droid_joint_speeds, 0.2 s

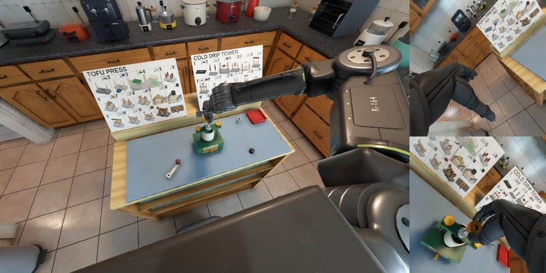R joints 101 48 -117 119 48 -62 85, 514 -158 1020, 0 0 -100, 100 2 0, 26, tips 13 19 105, 20 57 105, 5 58 106, -8 33 50, -18 33 45. L joints 67 124 -59 121 106 -57 1, 325 488 1186, 0 0 -100, -100 0 0, 81, tips 13 10 103, 18 -89 104, 3 -89 105, -11 -90 102, -24 -88 86. Torso joints 803. Base. Head -17 54. Camera 122 -21 1464, 56 -17 -81, -29 -96 0

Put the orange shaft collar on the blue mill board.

[0.25, -0.27, 0.11, 0.41, 0.21, -0.43, 0.43, 0.87, 0.004, 0.013, -0.004, 0.003, -0.005, 0.000, 0.001, -0.006, -0.005, 0.000, 0.004, -0.009, -0.001, 0.000, -0.009, 0.00, -0.01, 0.03, -0.02, 0.01, -0.03, 0.00, 0.00, 0.000, 0.000, 0.000, 0.000, 0.000, 0.000, 0.000, 0.000, 0.000, 0.000, 0.000, 0.000, 0.000, 0.000, 0.000, -0.009, 0.000, 0.000, 0.00, 0.00, 0.00]
